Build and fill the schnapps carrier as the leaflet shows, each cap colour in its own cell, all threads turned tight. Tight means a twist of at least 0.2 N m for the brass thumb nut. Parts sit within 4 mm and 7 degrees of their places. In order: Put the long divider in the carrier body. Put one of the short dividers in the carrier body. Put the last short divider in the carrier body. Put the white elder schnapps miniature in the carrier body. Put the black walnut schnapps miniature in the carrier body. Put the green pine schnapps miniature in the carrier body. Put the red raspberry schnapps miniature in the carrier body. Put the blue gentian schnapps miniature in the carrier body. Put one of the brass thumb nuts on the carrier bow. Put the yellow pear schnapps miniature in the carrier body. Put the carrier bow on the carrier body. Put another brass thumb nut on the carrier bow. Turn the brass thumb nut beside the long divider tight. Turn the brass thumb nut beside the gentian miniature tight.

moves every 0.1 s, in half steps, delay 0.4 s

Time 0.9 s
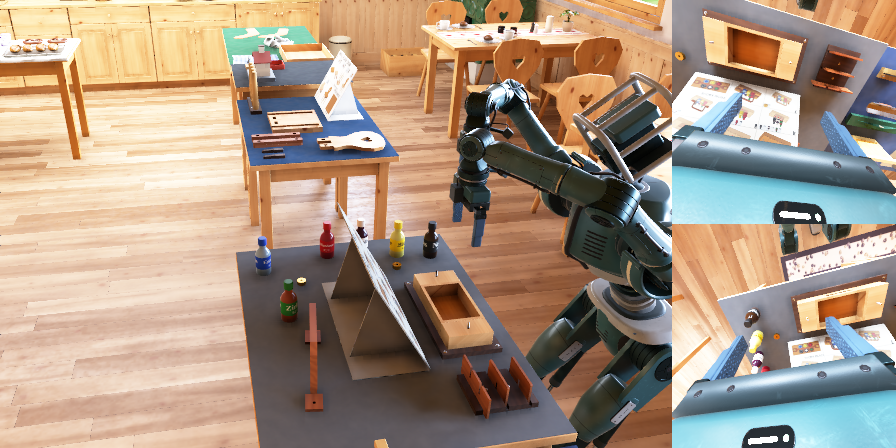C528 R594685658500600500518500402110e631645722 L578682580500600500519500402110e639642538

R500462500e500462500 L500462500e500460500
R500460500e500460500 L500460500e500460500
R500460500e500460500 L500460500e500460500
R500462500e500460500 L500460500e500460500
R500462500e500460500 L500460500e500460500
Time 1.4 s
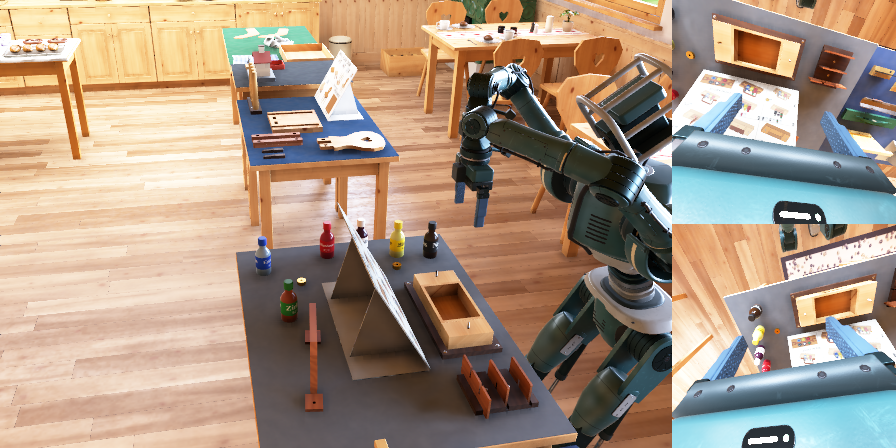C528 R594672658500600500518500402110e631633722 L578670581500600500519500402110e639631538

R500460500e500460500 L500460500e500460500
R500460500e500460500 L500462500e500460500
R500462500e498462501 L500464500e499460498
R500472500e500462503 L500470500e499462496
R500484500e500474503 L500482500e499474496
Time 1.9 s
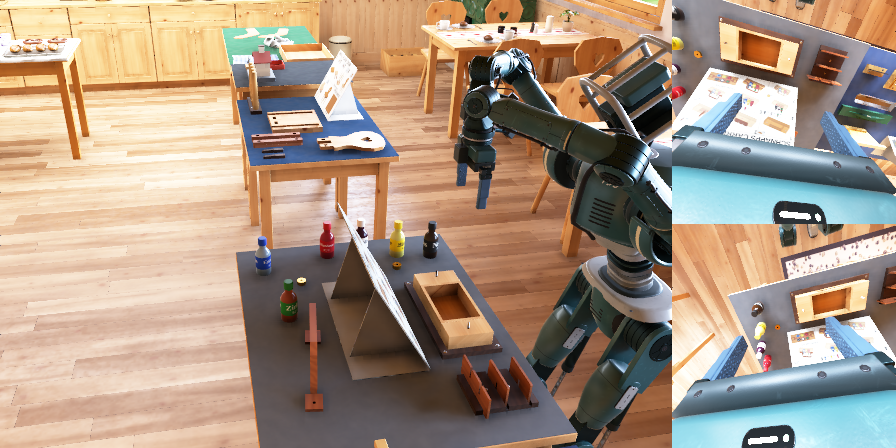C528 R594662658500600500518500402110e631622722 L578659581501600500519500402110e639619539

hold
hold
hold
hold
R491510504500514500460 L502522489500488500460
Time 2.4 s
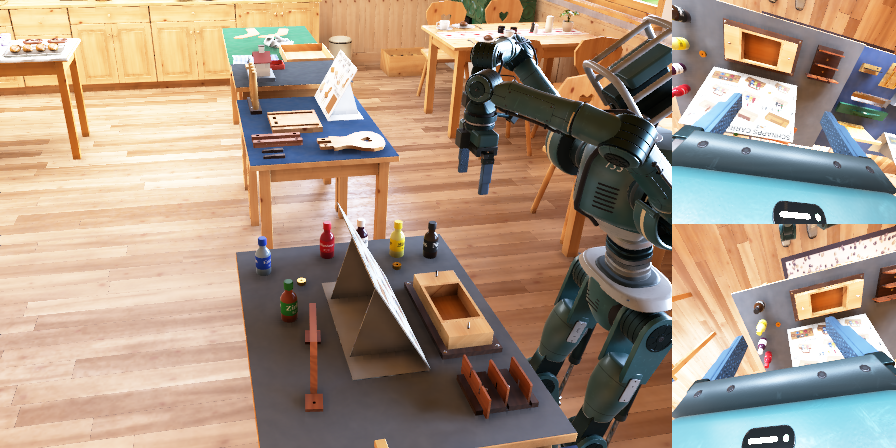C528 R594654658500600500518500402110e631612722 L578651581500600500519500402110e639609538

R477524512499530498460 L503548473500476500460
R460538517498548497460e483526510 L503576456500462500460
R451548521496562495460 L503598446500450500460
R446554524496568495460 L504608440500446500460e512522449
R443554524498570497464e477532509 L505610439502444499460e512522455
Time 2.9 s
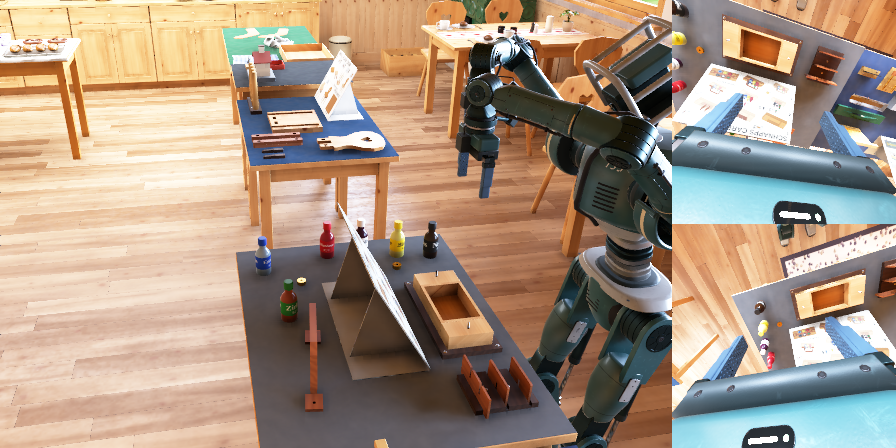C528 R593656659500600500511500401105e631613723 L578654579500600500525500403103e639610537

R443554524498572497500 L505610439500444500460e506534454
R442556525496572495500e479536508 L505610439500444500467e501554447
R443554524496572498500e480538507 L505610439500444500500e501568443
R443554524496572498500e480540507 L504610438500444500500e502576444
R442554525496570498500e481536504 L505610439500444500500e505572452
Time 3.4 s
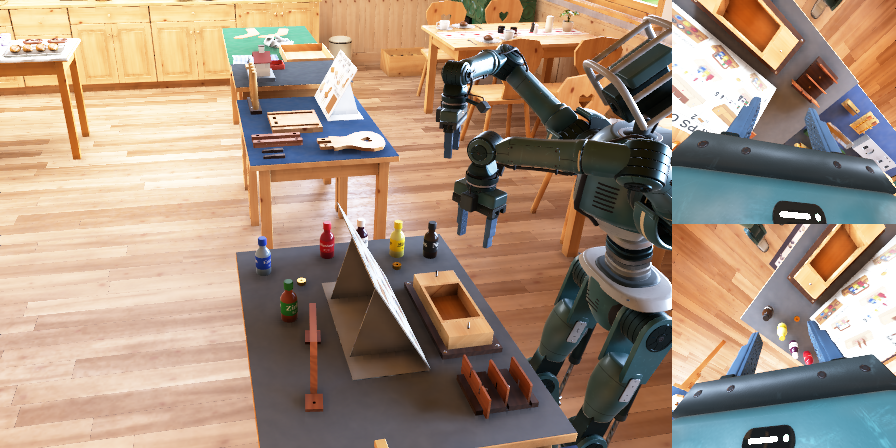C528 R580668665503600497458498409065e626620725 L579679565500600500563500422063e642616524

R442556525496570498500 L505610439500444500500e505570459
R442554525496572501500e483530500 L505610439498444501500e507568465
R440554523496572501500e481536501 L505608439498444501500e509568471
R442556525496570501500 L505598445500450500500
R440556526496570501500 L503584453500458500500
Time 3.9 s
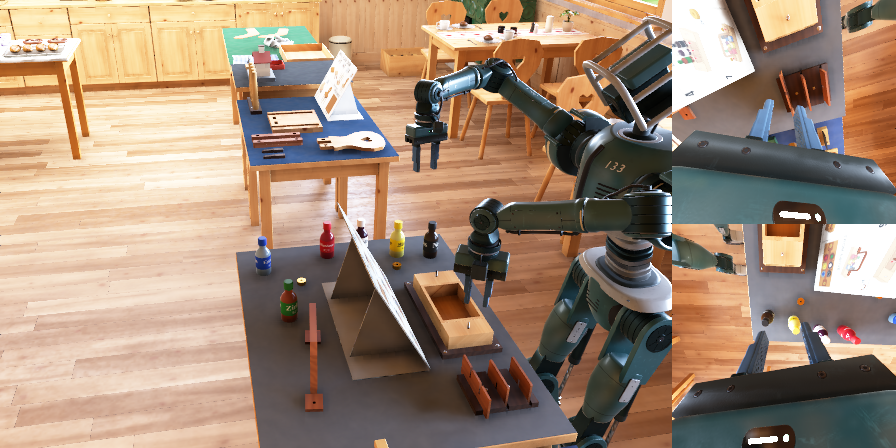C528 R563685672502600491407498463047e620630726 L581713547501600500596500471030e642634510

R440554526494572502500 L503562470498474501500e505544489
R439554525495572504500e480530490 L502540486498488501500
R440554526495572504500 L499520496
R440556526495570504500 L498506501
R440556526495570504500
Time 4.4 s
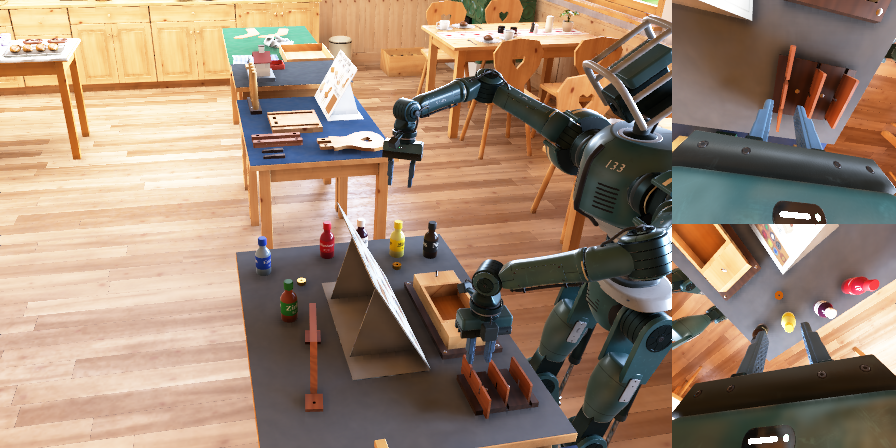C528 R548699679495599488403498523047e614638725 L582738533501600500599499514030e643651503

R443554527495570504500
R446548524497564502500
R455542520497554502500e476532473
R468532513498538504500
R481524508500522503500
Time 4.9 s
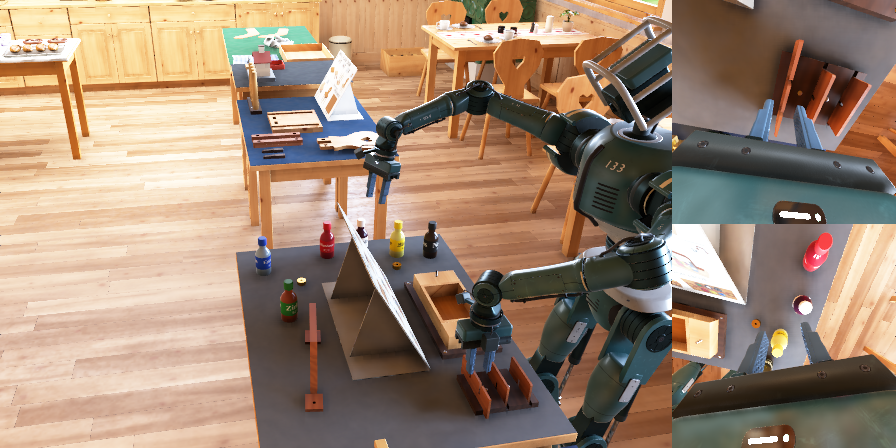C528 R530716687484598491445499584047e608645720 L582743531500600500598500520030e643655502

R492512503
R497504500500502500500
hold
hold
L498516504
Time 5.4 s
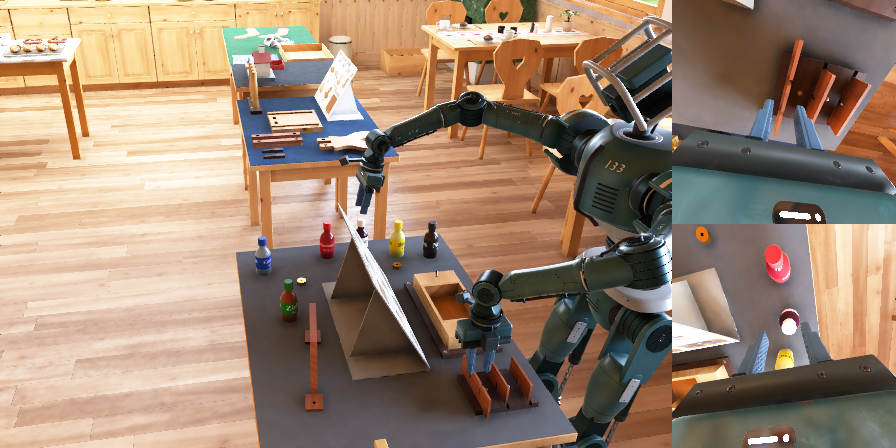C528 R521726692480598496480500598047e602652714 L582743531500600500598500520030e643655502

L497530507500502500500
L499538506
L500538503
L501534502
L498526501501500502470
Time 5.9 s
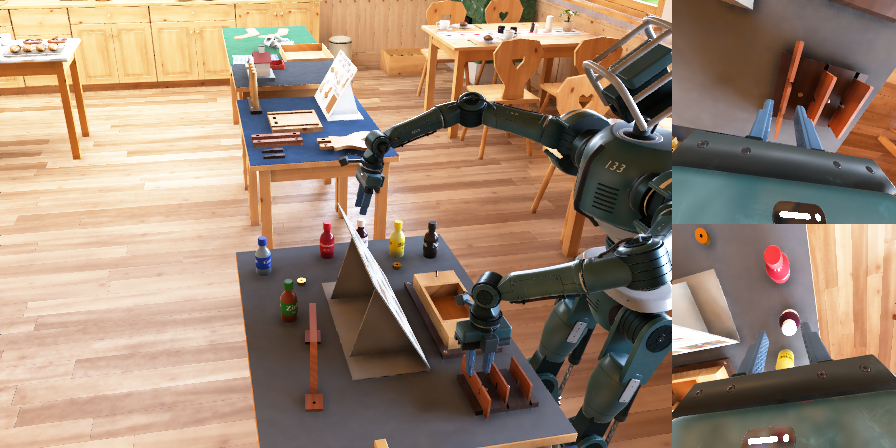C528 R521726692480598496481500598047e602652713 L581746532500600500598500519030e643656503

L500516500
hold
hold
hold
hold
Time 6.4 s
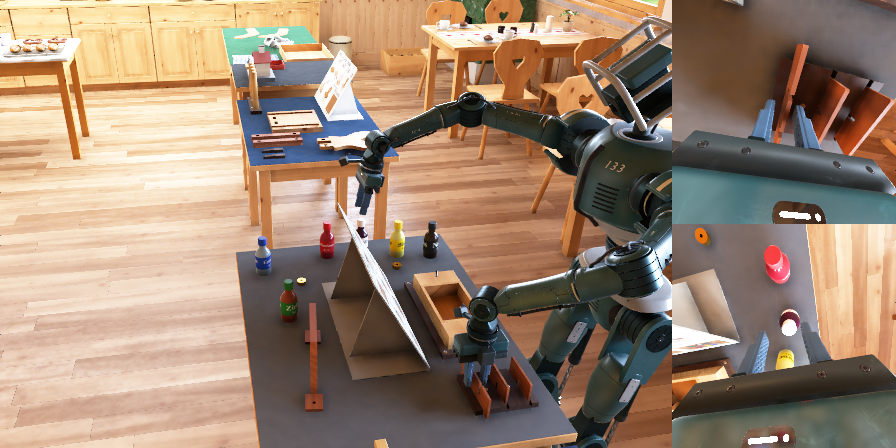C528 R521726692480598496480500598047e602652713 L581754533500600500598500519022e640661504

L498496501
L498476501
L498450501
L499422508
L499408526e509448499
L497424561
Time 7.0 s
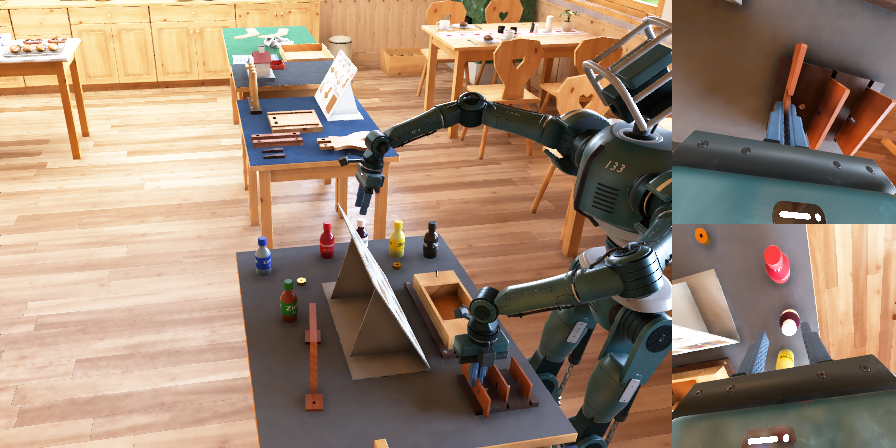C528 R521726692480598496480500598047e602652713 L582754533500600500598500519004e641661504

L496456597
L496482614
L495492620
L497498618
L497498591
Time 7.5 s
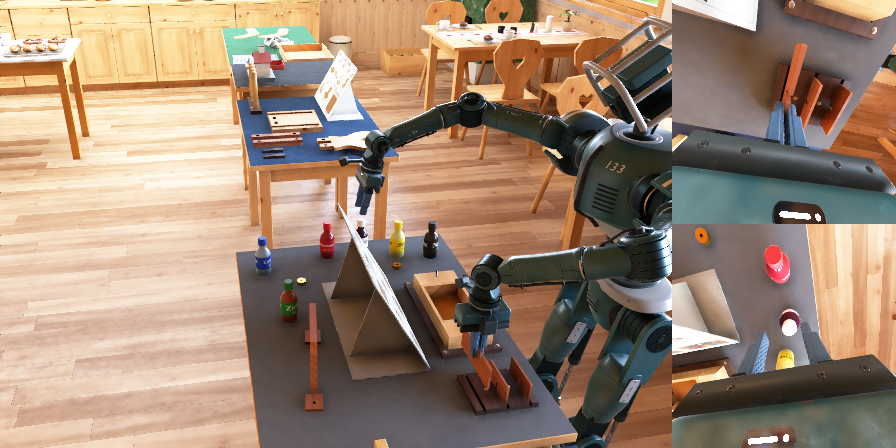C528 R521726691480598496480500598047e602653713 L581735539499600500598501519004e642651504

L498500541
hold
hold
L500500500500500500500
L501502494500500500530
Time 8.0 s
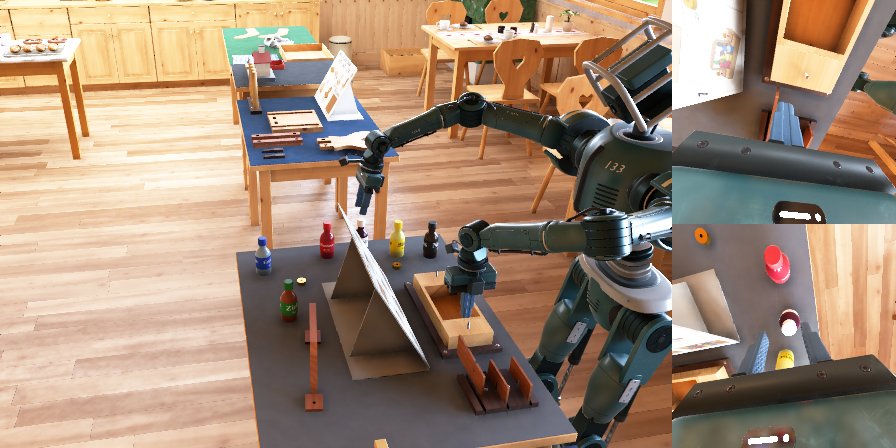C528 R521726692480598496480500598047e602653713 L580732570500600500598500519000e629649519

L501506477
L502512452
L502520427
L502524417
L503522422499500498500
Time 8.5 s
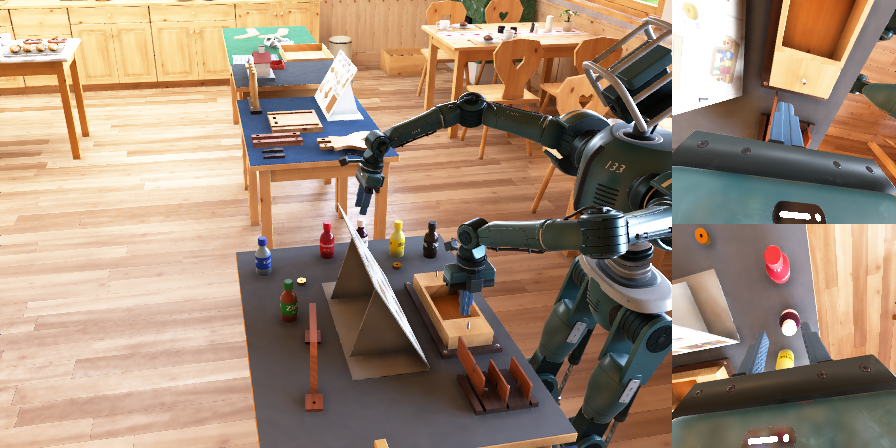C528 R521726692480598496480500598047e602653713 L580733570500600500598500519000e629650519

L503520439
L503522463
L500520483
hold
L500502500
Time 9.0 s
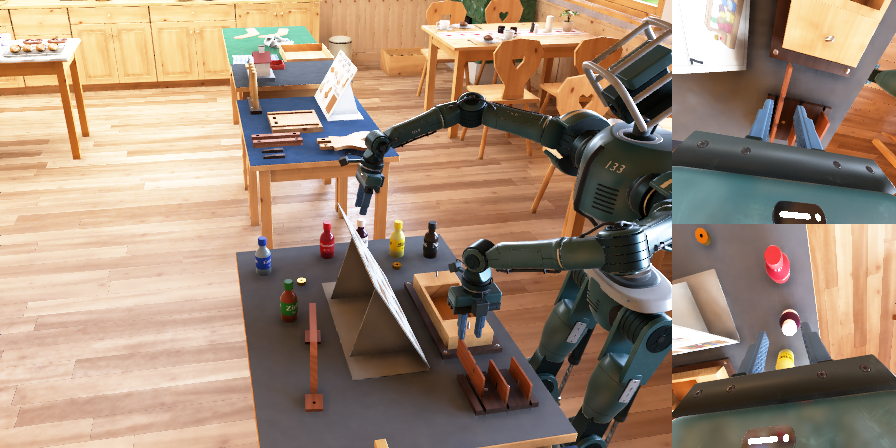C528 R521726691480598496480500598047e602653713 L581738552500600500598500519030e636653509

hold
hold
L500516500500502500500
L500532500
L502536499498502501500
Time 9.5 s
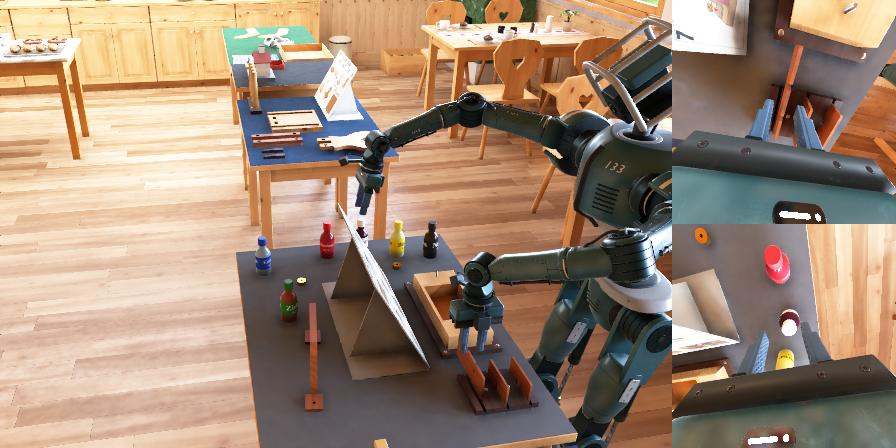C528 R521726692480598496480500598047e602653713 L581741547500600500598500519030e637655508

L500532500
L501530502e493508507
L500526500501500502470
L499514498
hold
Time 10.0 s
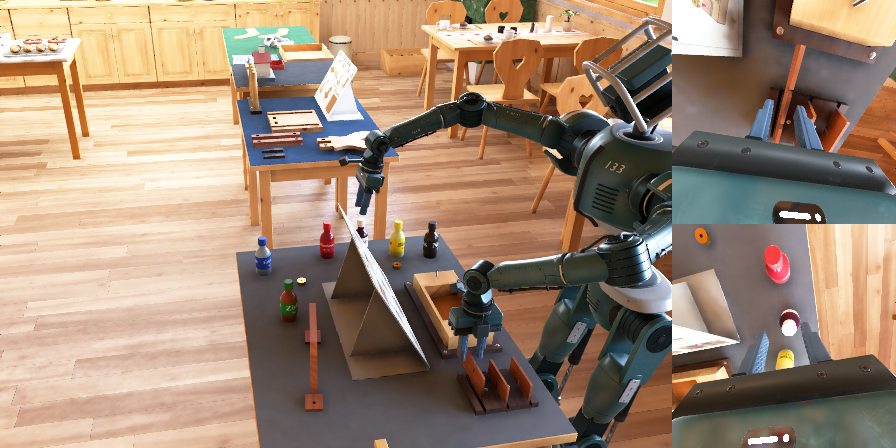C528 R521726692480598496480500598047e602653713 L581748547500600499598500517030e636658508

L500500500
hold
hold
L500496500
L500478500
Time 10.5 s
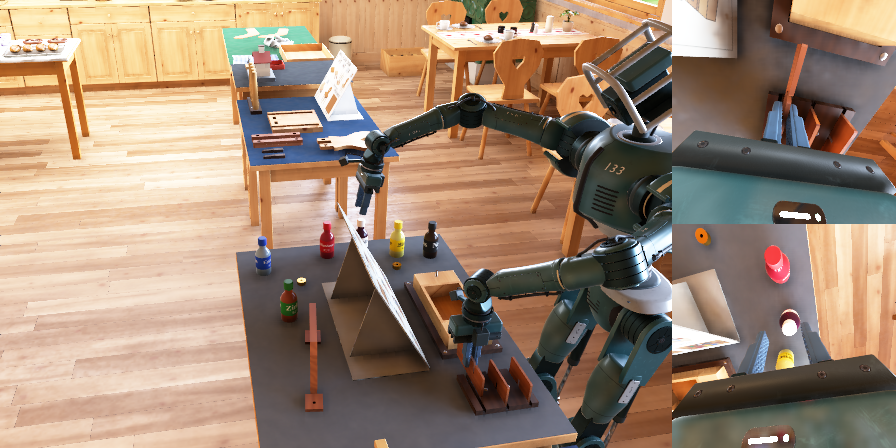C528 R521726692480598496480500598047e602653713 L581752547499600500598501517008e635660509

L501456504
L498434521
L498424541
L497442574
L497470601500500497500
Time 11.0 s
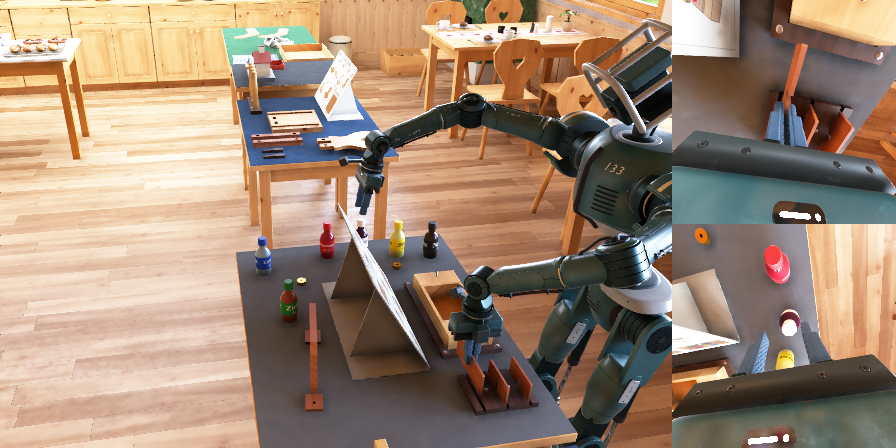C528 R521726692480598496480500598047e602653713 L581750547499600500598501517004e636659509

L495486612e450490564
L496492614500498500500e452490570
L496494614e454496576
L496494614e459502577
L495492612e464500580
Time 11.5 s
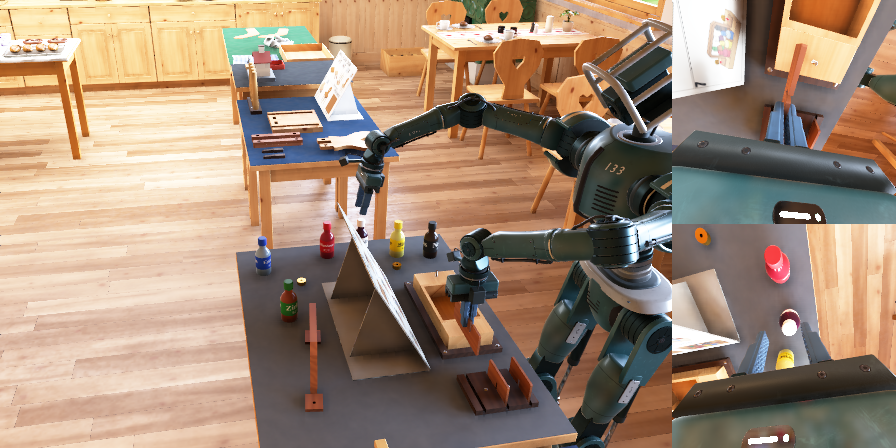C528 R521726692480598496480500598047e602653713 L580735565500600500598500517004e632652514

L496496607
L497512588
L498528566
L497534537503498500500
L499530513
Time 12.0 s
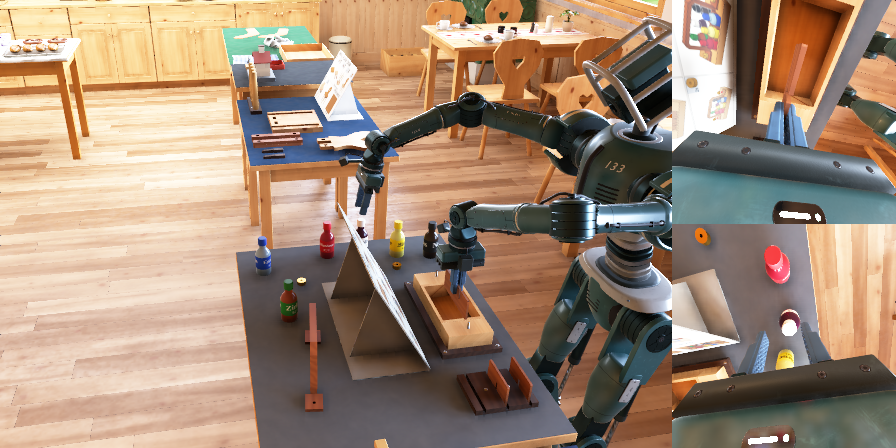C528 R521726692480598496480500598047e602652713 L579733597500600499598500518004e620651536

L500516500
L500506500
hold
hold
hold
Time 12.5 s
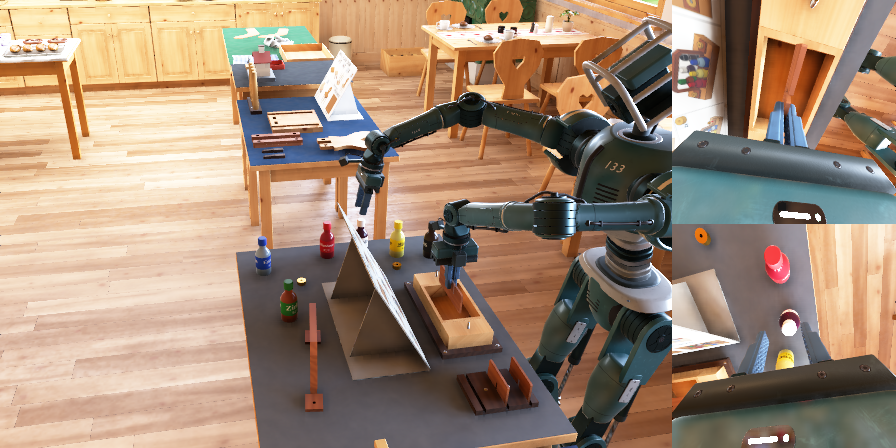C528 R521726692480598496480500598047e602652713 L579740609500600501598500519004e615656548

L503502498
L506506498498502501500
L507508500
L506510501
L503510500
L500510500
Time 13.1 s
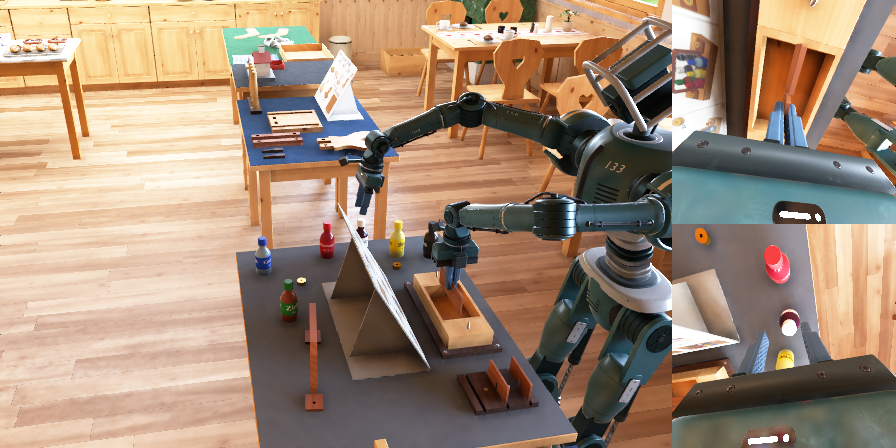C528 R521726692480598496480500598047e602652713 L579740609500600500598500519004e615657548

L500510500
L500512500
L500512500
L500510500
L500510500
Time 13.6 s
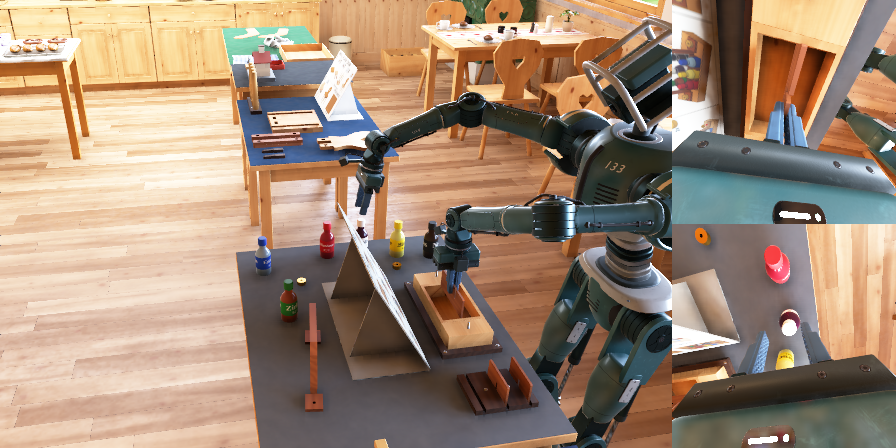C528 R521726692480598496480500598047e602652713 L580743609500600500598500518004e615658549

L500510500
L500510500
L500510500
L500510500
L500510500
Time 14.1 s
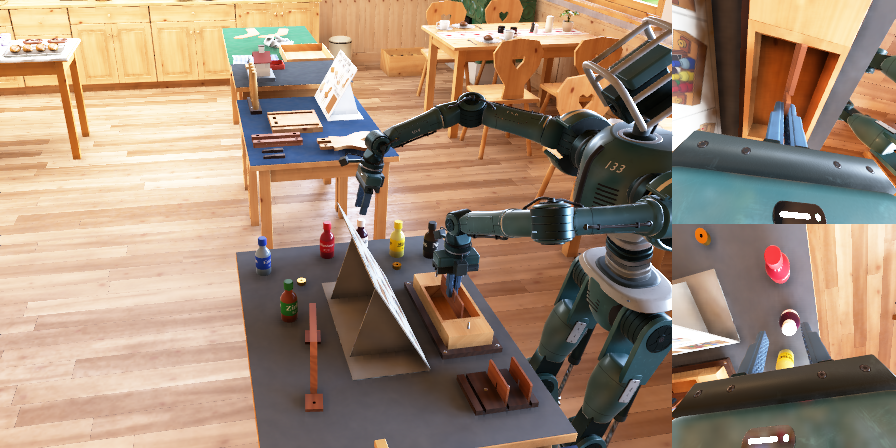C528 R521726692480598496480500598047e602652713 L580746609500600500598500518004e615659549

L500510500
L500510500
L500510500
L500510500
L500510500
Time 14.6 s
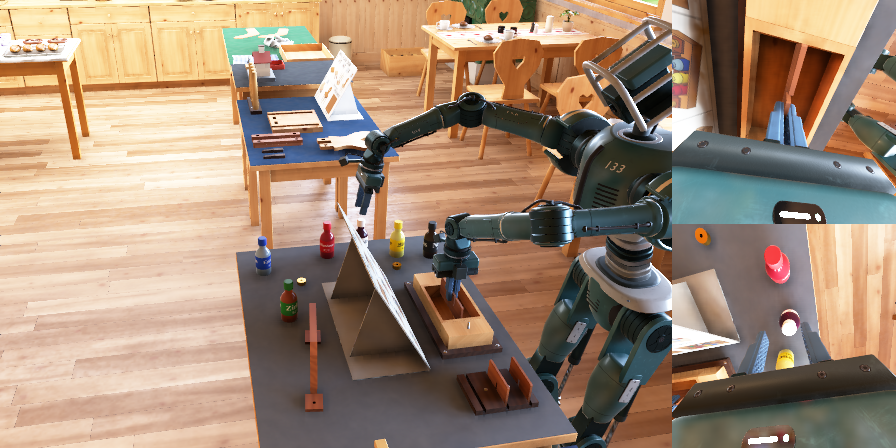C528 R521726692480598496480500598047e602652713 L580749609500600500598500518004e615661550

L500512500
L500512500
L500510500
L500512500
L500500500
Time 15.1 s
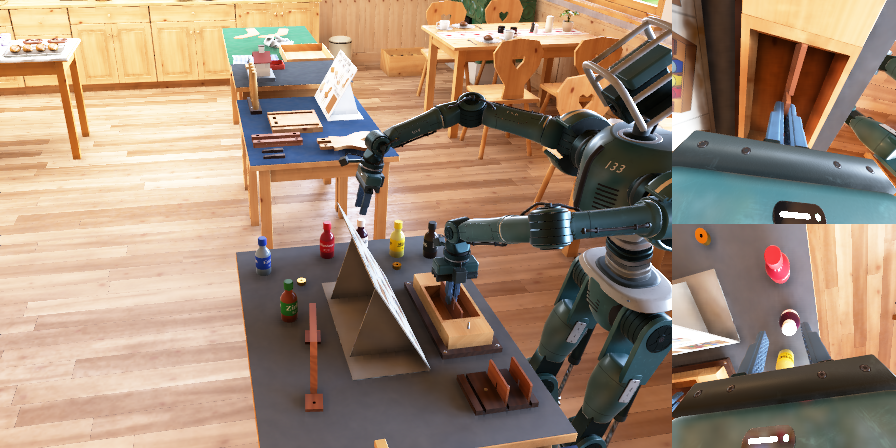C528 R521726692480598496480500598047e602652713 L580751609500600500598500518004e615663550

hold
hold
hold
hold
hold
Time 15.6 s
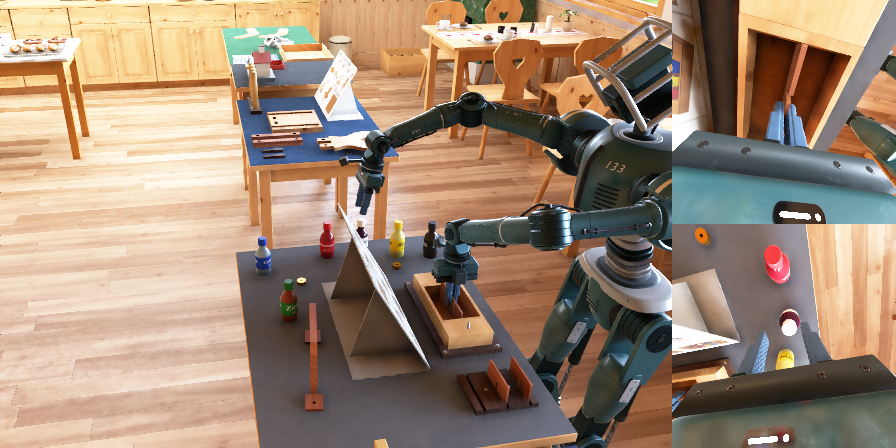C528 R521726692480598496480500598047e602652713 L580752609500600500598500518004e615664550

L500500500499500498518
hold
hold
L500500500
L500492500
L500472500
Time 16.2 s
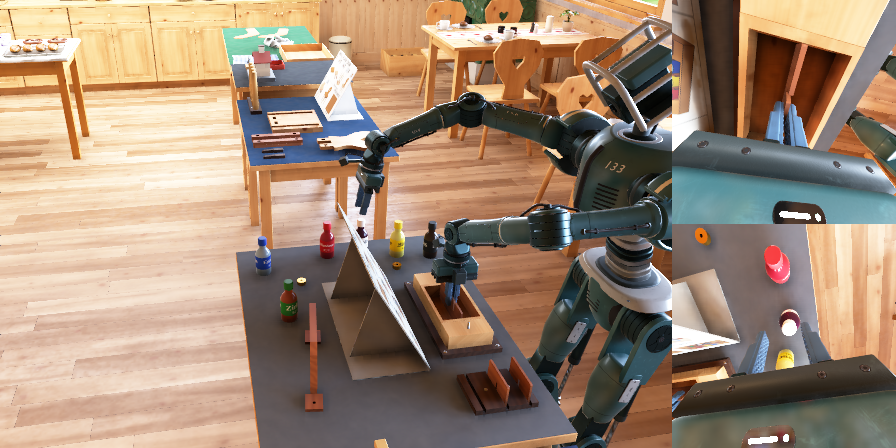C528 R521726692480598496480500598047e602652713 L580752609500600500598500518005e615664550

L501450492500500500508
L507430473
L513432446
L518462415
L523492395
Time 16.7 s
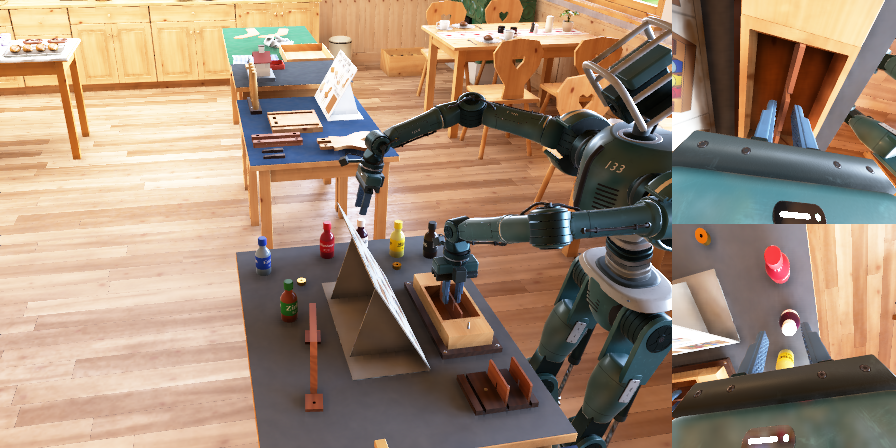C528 R521726692480598496480500598047e602652713 L580751609500600499598500518022e615662550

L525504388
L525506388e547492414
L523508389500498500500e551490421
L525508391
L525508388
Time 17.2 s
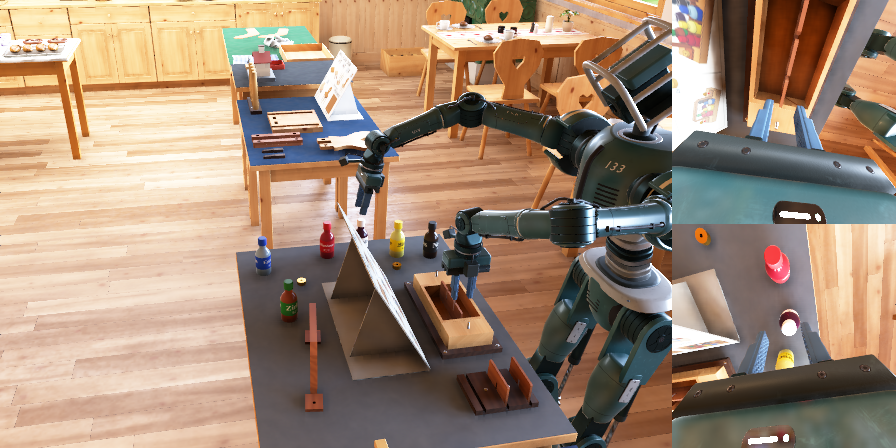C528 R521726692480598496480500598047e602653713 L584737591500600499598500518030e621653532

L525508388
L525508391
L524508396
L519506410
L514510431e547518469
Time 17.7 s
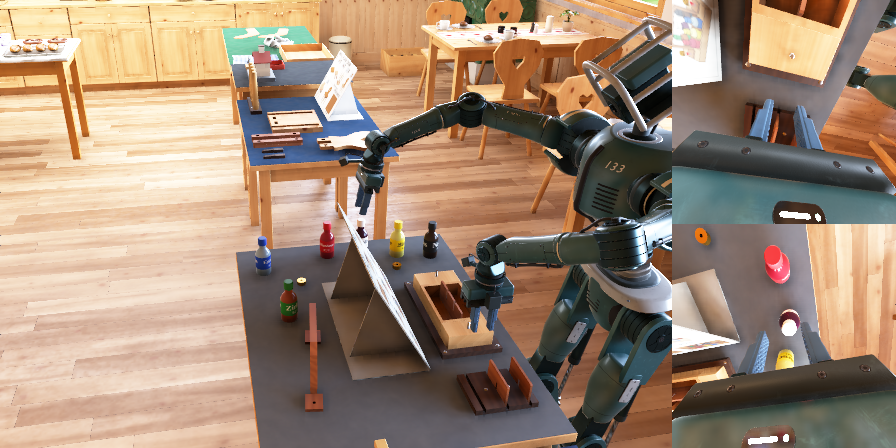C528 R521726692480598496480500598047e602652713 L591739560499600500598501519030e636651509

L508518457
L503520480
L501510494
L500504500
hold
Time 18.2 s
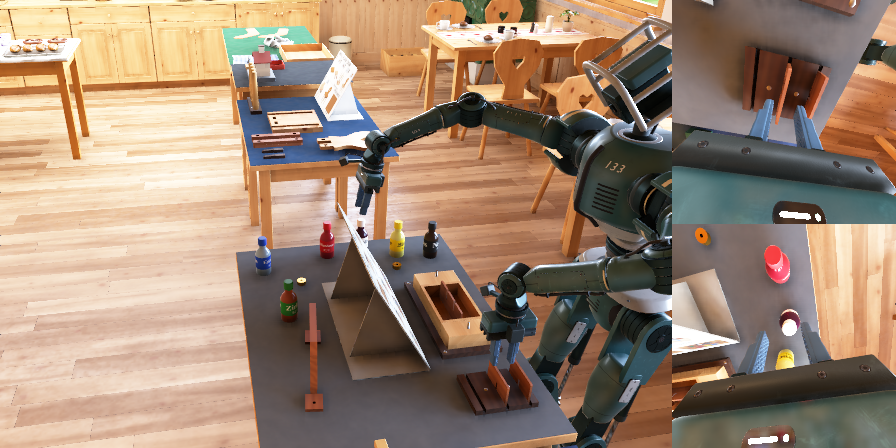C528 R521726692480598496480500598047e602653713 L596741534500600500598501519030e653654496

hold
L497512500
L493526500
L494534499502502499500
L497534500
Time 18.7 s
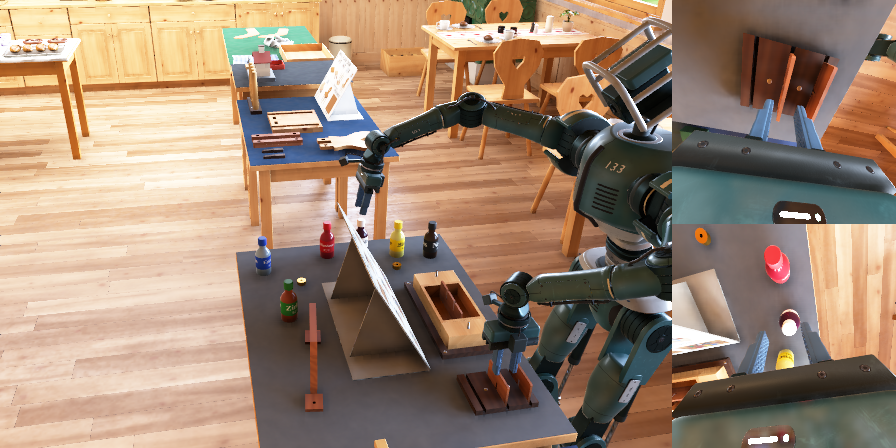C528 R521726692480598496480500598047e602653713 L597744531500600499598500519030e654656495

L499530498
L500524500498500501470
L500512500
hold
hold
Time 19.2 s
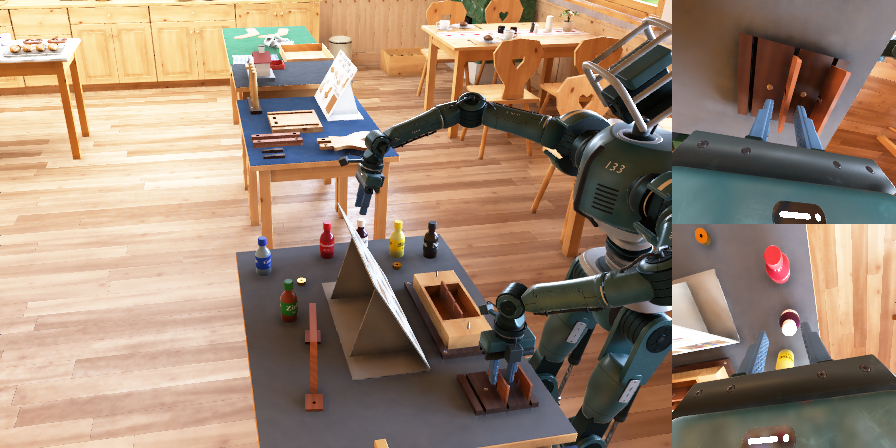C528 R521726692480598496480500598047e602653713 L596752531500600500598500518030e652659496

L500500500
hold
L498496501
L498478501
L498452501500498500500
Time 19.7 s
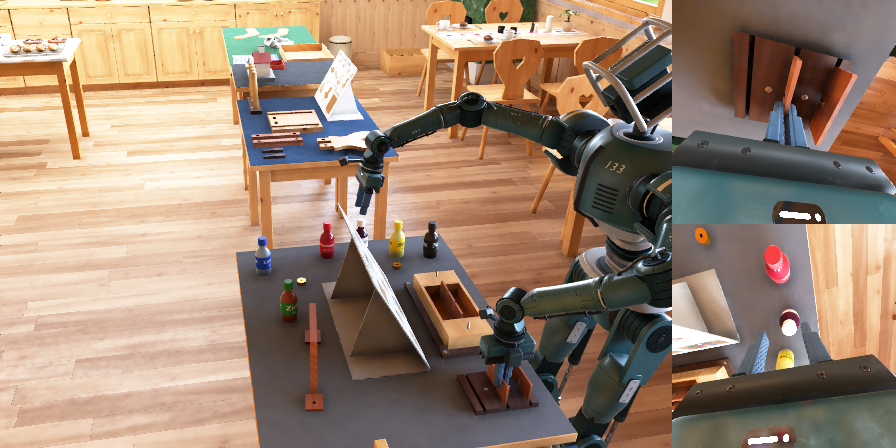C528 R521726692480598496480500598047e602653713 L596754531500600500598500518004e651661497

L496422508501494502500
L498408524502486499500
L494428556502464499500e482460516
L487458588499444498500e450468536
L482482605499436498500
L483494609500432500500
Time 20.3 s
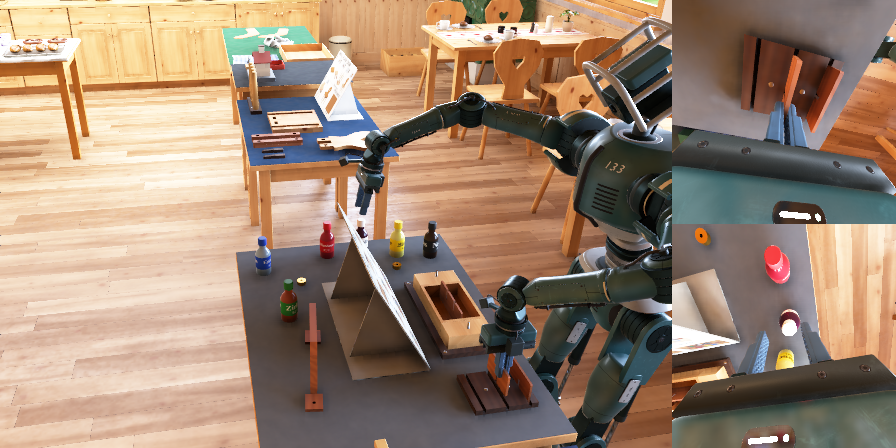C528 R521726692480598496480500598047e602653713 L595747532500600500598500520004e653657495

L484502608501430502500
L485502609501430502500
L484502608500432500500
L483500609500432500500e440496581
L484500608501430502500
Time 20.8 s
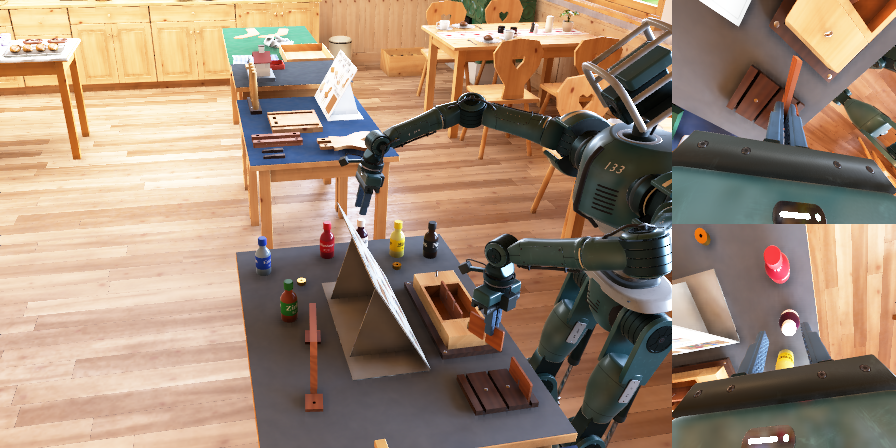C528 R521726692480598496480500598047e602653713 L592733555500600499576500565004e641650505

L485500605501432502500
L486502594501440502500
L487502578501450502500
L492512550500466500500
L496520525500482500500
